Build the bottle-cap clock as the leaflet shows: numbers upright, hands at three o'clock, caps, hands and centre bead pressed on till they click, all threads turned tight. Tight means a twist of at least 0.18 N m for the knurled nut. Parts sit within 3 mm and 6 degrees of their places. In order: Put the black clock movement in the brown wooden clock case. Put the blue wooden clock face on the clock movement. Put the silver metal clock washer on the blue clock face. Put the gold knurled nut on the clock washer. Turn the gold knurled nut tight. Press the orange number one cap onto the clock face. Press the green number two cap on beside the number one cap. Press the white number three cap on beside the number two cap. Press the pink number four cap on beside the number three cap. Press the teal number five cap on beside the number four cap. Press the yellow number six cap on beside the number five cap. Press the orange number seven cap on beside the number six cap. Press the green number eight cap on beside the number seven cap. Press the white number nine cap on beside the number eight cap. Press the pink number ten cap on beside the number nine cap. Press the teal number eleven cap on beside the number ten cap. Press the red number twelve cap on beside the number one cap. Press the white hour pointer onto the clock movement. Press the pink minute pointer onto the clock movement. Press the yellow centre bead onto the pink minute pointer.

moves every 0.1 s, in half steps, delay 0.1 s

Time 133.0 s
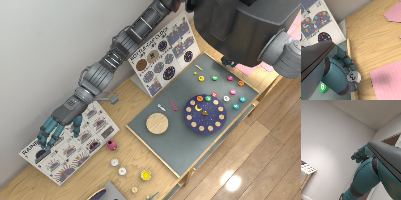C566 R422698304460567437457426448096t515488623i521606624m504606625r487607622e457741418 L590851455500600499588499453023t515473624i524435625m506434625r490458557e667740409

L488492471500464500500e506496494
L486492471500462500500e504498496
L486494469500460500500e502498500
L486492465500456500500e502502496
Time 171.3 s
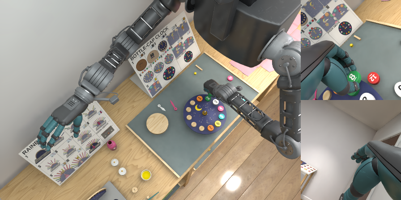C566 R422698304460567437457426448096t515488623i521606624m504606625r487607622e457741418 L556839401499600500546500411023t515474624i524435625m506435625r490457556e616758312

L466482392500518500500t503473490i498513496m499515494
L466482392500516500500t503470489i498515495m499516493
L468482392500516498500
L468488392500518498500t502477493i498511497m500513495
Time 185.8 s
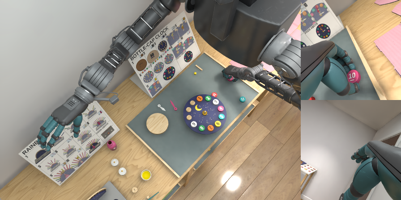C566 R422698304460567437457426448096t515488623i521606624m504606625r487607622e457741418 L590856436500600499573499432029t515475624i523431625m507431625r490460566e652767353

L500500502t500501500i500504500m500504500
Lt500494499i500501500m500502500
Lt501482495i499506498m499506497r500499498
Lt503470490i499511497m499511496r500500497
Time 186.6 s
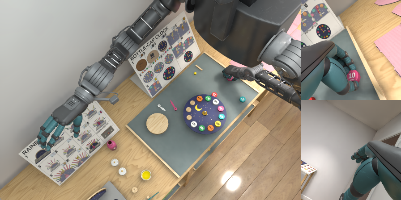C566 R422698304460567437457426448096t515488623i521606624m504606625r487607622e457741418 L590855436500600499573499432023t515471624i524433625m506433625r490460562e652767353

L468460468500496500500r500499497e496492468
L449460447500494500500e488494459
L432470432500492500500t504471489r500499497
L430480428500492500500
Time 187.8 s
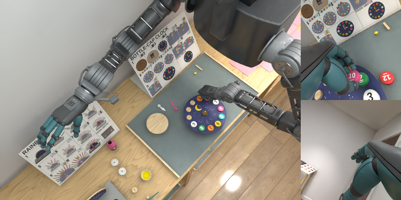C566 R422698304460567437457426448096t515488623i521606624m504606625r487607622e457741418 L551840398500600499583500445023t515472624i525434625m507433625r490457556e637765329

L428486428500492500500
L428490426500490502500
L430500428500490502500t505471489r500499500
L434510434500492500500
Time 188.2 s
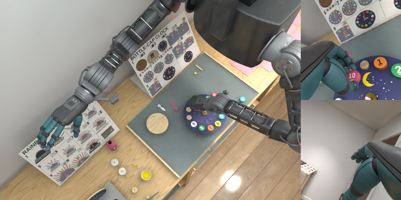C566 R422698304460567437457426448096t515488623i521606624m504606625r487607622e457741418 L536837383499600500587501451023t515472624i525434625m507433625r490457556e629764322

L455524456
L479532479500498500500
L496524494
hold
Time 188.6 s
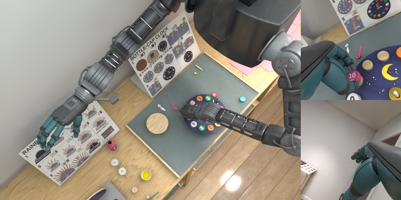C566 R422698304460567437457426448096t515488623i521606624m504606625r487607622e457741418 L528842375500600500588500453023t516472624i525434625m507433625r490456556e622764320

hold
hold
L502502500500498500500
L500506500500492500500
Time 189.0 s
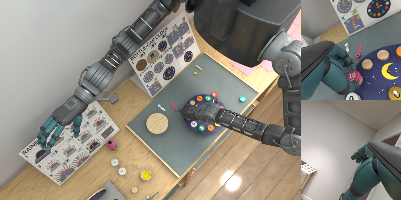C566 R422698304460567437457426448096t515488623i521606624m504606625r487607622e457741418 L528843375499600500589500454023t516472624i525434625m507433625r490456556e622765320

L500508498500488500500
L500510500
L500512500
L500512498
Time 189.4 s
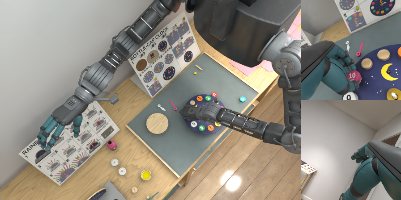C566 R422698304460567437457426448096t515488623i521606624m504606625r487607622e457741418 L528845375499600500591500458023t516472624i525434625m507433625r490456556e623766323

L500512500
L500512500
L500510500
L502514500
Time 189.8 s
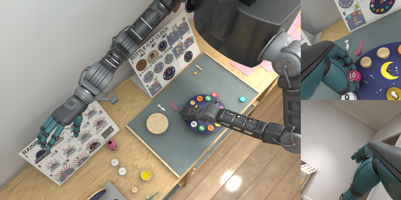C566 R422698304460567437457426448096t515488623i521606624m504606625r487607622e457741418 L527846375499600500591501458023t516472624i525434625m507433624r490456556e623766323

L502516500
hold
hold
L500506500
L502502500
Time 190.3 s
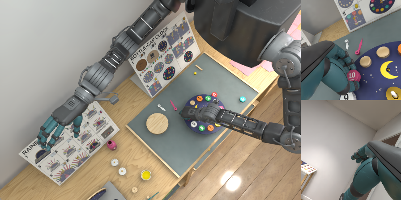C566 R422698304460567437457426448096t515488623i521606624m504606625r487607622e457742418 L528847375499600500591501458024t516472624i525434625m507434624r490456556e623767323

L500500500
L500498500
L500498500i497516495m499513495
hold
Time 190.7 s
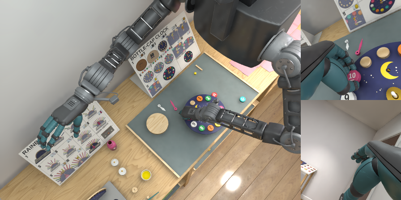C566 R422698304460567437457426448096t515488623i521606624m504606625r487607622e457741418 L528846375499600500591500458023t516472624i524434625m506434624r490456556e623767323

hold
L500498500t502485496i498508498m500507498
L500494500t501500500i501500500m501500500
L504478502t500502500i501498500m500498500
L512460505t500504500i500496500m500496500
L543458516t500511500i500490500m500490500r500501502e537478490
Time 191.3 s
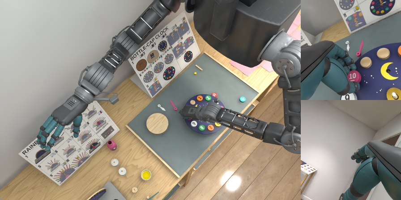C566 R422698304460567437457426448096t515488623i521606624m504606625r487607622e457741418 L529842375499600500591501458028t516475624i525432625m506431625r490456556e625765322

L574468528t499510500i499491500m500492500r500501505
L596486537500502500500t499506500m500495500r500501505
L600500540r500501505
L598508540r500501505
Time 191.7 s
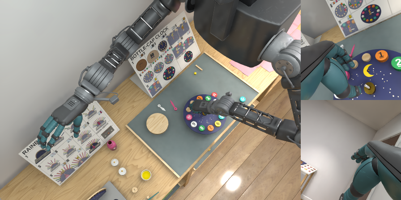C566 R422698304460567437457426448096t515488623i521606624m504606625r487607622e457741418 L547838382499600499590501457046t515484624i524423625m506423625r490458561e639760323

L598510538r500502504
L600512538500502500500r500501503
L600512538
L600512540
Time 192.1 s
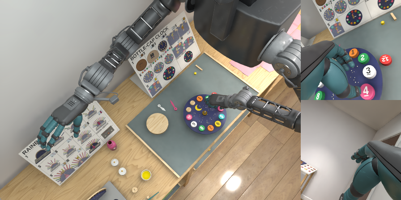C566 R422698304460567437457426448096t515488623i521606624m504606625r487607622e457741418 L567841390499600499590501457046t515484624i524423625m506423625r490460566e653753328

L598510540500502498500
L598512538
L598512538500502500500e543464524
L598518538e540466526
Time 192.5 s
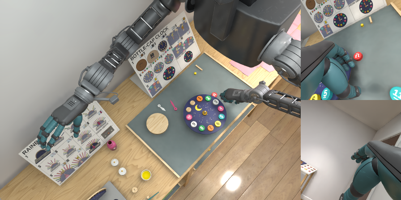C566 R422698304460567437457426448096t515488623i521606624m504606625r487607622e457741418 L586843397500600499590500456046t515484624i524423625m506423625r490459566e661747332

L590522535e534474530
L566530526
L537532514
L512522505
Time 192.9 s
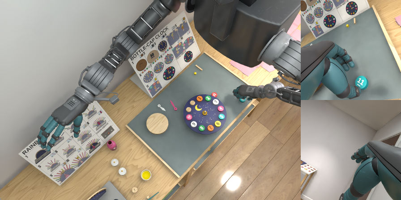C566 R422698304460567437457426448096t515488623i521606624m504606625r487607622e457741418 L603849403499600499589500455046t515484624i524423625m506423625r490459566e669742339

hold
hold
L500500498
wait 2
L500512498t500495500i500505500m500504500
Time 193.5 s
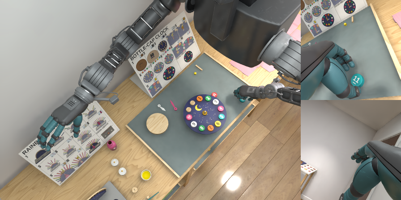C566 R422698304460567437457426448096t515488623i521606624m504606625r487607622e457741418 L603850403499600499589500455046t515484624i524423625m506423625r490459566e669742340

L500526498
L500528498t500495500i500505500m500504500
L500520500500502500500t500496500i500504500m500504500
L500512500t500496500i500504500m500504500
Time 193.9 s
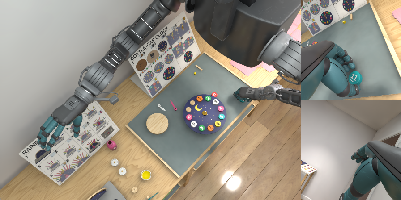C566 R422698304460567437457426448096t515488623i521606624m504606625r487607622e457741418 L603854403500600499589500455036t515479624i524428625m506427625r490459566e668745342

L500506500t500496500i500504500m500504500
Lt500496500i500504500m500504500
Lt500496500i500504500m500504500
Lt500499500i499500500m500499500
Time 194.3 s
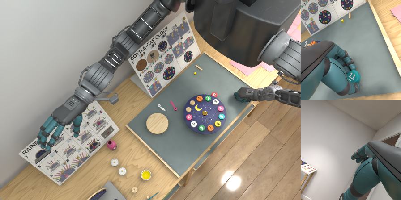C566 R422698304460567437457426448096t515488623i521606624m504606625r487607622e457741418 L603855403500600499589500454028t515475625i524433625m506432625r490459566e668745342

Lt501488497i499505499m500504498r500500499
Lt502477493i499510497m500510496r500500497
Lt503469488i499515495m499514494
Lt502471489i498515495m499514495r500500497
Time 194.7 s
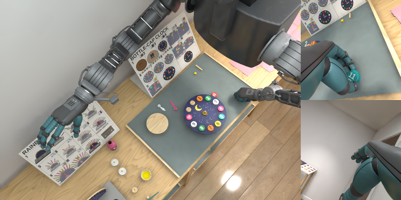C566 R422698304460567437457426448096t515488623i521606624m504606625r487607622e457741418 L603855403500600499589500454024t516472624i524433625m506433625r490459563e668745342

L500498500i497516495m499515494r500500497
L500480500
L496458500500498500500r500500497
L478438495500494500500
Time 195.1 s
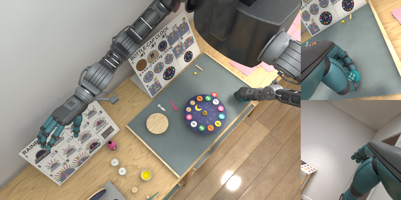C566 R422698304460567437457426448096t515488623i521606624m504606625r487607622e457741418 L603851403500600499589500455023t515472624i523434625m505433624r490459560e669743340

L453432491500488500500t503471489m500514495r500499497
L425448482500480500500
L409470477500474500500
L397490478500474500500r500499498
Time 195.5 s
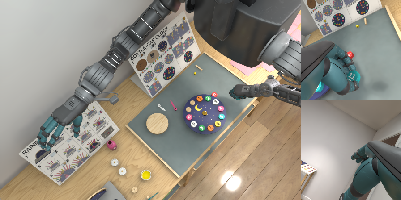C566 R422698304460567437457426448096t515488623i521606624m504606625r487607622e457741418 L589840400500600499594500467023t515472624i523434625m505433625r490458557e667744338

L394500476500474500500
L394504476500472500500e461562526
L396504476500472500500e458562528
L396504476500472500500e454562533
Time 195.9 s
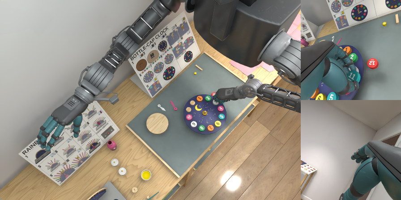C566 R422698304460567437457426448096t515488623i521606624m504606625r487607622e457741418 L567841395500600499599500486023t515472624i523434625m505433625r490458556e660756344

L396504476498472500500e450562537
L396502476498472502500
L396504476500472502500
L398504476500474500500
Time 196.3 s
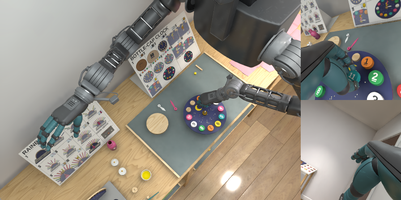C566 R422698304460567437457426448096t515488623i521606624m504606625r487607622e457741418 L546842390500600499600500507023t515472624i523434625m505433625r490458556e648769352

L403504477500476500500
L423506482500480500500
L449508489500486500500t502472489r500499500
L476506493
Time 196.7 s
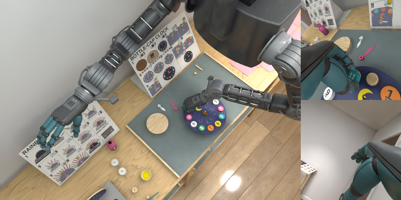C566 R421698304460567437457426448096t515488623i521606624m504606625r487607622e457741418 L530843387500600500598500520023t515472624i523434625m505433625r490458556e639776358

hold
hold
hold
hold
L500504502500502500500
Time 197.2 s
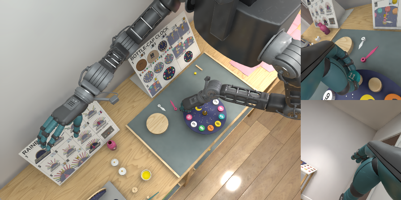C566 R422698304460567437457426448096t515488623i521606624m504606625r487607622e457741418 L528843386500600499598500522023t515472624i523434625m505433625r490457556e636777360

L502508502500506500500
L500512500
L500512498
L500512500
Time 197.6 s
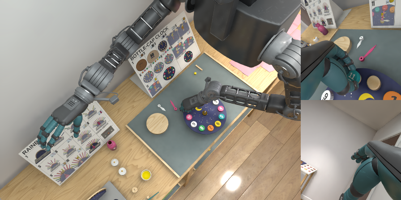C566 R422698304460567437457426448096t515488623i521606624m504606625r487607622e457741418 L528845386500600499598500519023t515472624i523434625m505433625r490457556e636777359

L500512500
L500512500
L500510500
L502514500
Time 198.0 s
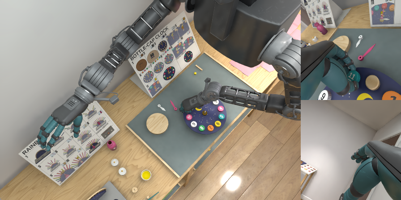C566 R422698304460567437457426448096t515488623i521606624m504606625r487607622e457741418 L528847387500600499598500519023t515472624i523434625m505434625r490457556e635778359

L502514500
hold
hold
L502506500
L502502500
